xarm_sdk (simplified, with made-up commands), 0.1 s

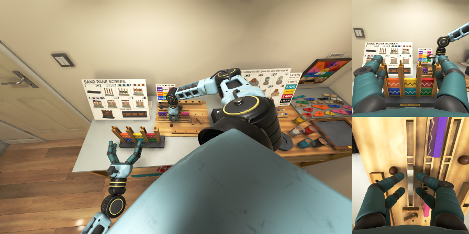R 429 -403 63, 0 0 -100, 65 -76 0, 23, tips 18 -20 131, 19 19 131, -19 20 131, -19 -20 131. L 398 -54 249, 65 -75 8, -75 -66 0, 110, tips 19 63 131, 19 -63 131, -19 -63 131, -19 63 131. Base. Head -49 55. Camera 101 -55 760, 37 -43 -82, -75 -66 0
right.set_servo_cartesian([429.4, -403.2, 62.6, 179.9, -0.1, 40.9])
right.set_gripper_position(172)
right.move_thumb(18.3, -19.6, 130.6)
right.move_index(18.6, 19.2, 130.6)
right.move_middle(-18.6, 19.7, 131.4)
right.move_ring(-18.6, -19.6, 131.3)
left.set_servo_cartesian([398.4, -54.4, 248.7, -0.6, -85.1, 131.6])
left.set_gripper_position(836)
left.move_thumb(18.6, 63.1, 131.4)
left.move_index(18.6, -63.0, 131.0)
left.move_middle(-18.6, -63.2, 131.2)
left.move_ring(-18.6, 63.1, 130.9)
base.move(0.0, 0.0, 0.0)
head.move(-48.5, 55.3)

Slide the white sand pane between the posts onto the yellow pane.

right.set_servo_cartesian([429.8, -403.3, 55.7, 179.8, -0.1, 40.9])
right.set_gripper_position(171)
right.move_thumb(18.2, -19.1, 130.6)
right.move_index(18.6, 19.1, 130.2)
right.move_middle(-18.6, 19.6, 131.4)
right.move_ring(-18.6, -19.6, 131.4)
left.set_servo_cartesian([398.1, -54.3, 248.8, -0.6, -85.1, 131.6])
left.set_gripper_position(834)
left.move_index(18.6, -63.1, 130.6)
left.move_middle(-18.6, -62.9, 130.6)
left.move_ring(-18.6, 62.8, 131.0)
base.move(0.0, 0.1, 0.0)
